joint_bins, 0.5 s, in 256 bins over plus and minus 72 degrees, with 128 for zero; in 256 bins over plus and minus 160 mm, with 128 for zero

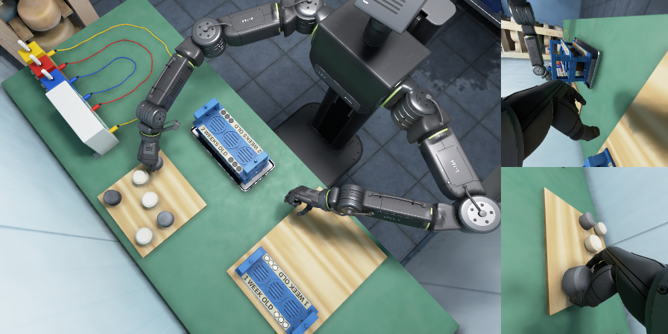R joints 81 35 -91 53 98 -43 -36, 706 -251 44, 15 -15 -98, 71 70 0, 30, tips 13 11 104, 13 71 105, 5 36 61, -9 33 54, -18 33 48. L joints 101 74 -116 131 68 -25 -37, 465 181 98, 64 1 -77, 0 100 1, 30, tips 12 -10 105, 13 -68 105, 5 -36 63, -8 -34 55, -18 -33 50. Torso joints 669. Base. Camera 678 204 1123, -19 -20 -96, -75 66 1

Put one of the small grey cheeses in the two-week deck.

153 150 110 185 92 119 205 46 128 130 128 129 126 128 128 128 125 128 128 126 128 128 126 128 128 128 128 128 128 128 96 128 128 128 128 128 128 128 128 128 128 128 128 128 128 128 128 128 128 128
